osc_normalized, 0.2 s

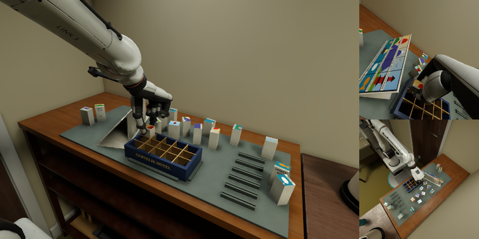R 562 92 92, 0 0 -100, 100 1 0, 12, tips 21 43 176, 22 89 178, 9 64 89, -14 60 80, -31 59 73. Base. Camera 80 -277 436, 79 40 -46, 47 -88 5

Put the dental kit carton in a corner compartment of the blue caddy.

[0.004, 0.004, -0.019, 0.000, 0.000, 0.000, 0.83, 0.000, -0.050, 0.012, -0.006, 0.050, 0.013, 0.000, 0.000, 0.000, 0.002, -0.008, 0.002, 0.000, 0.000, 0.000, 0.000, 0.000, 0.000]
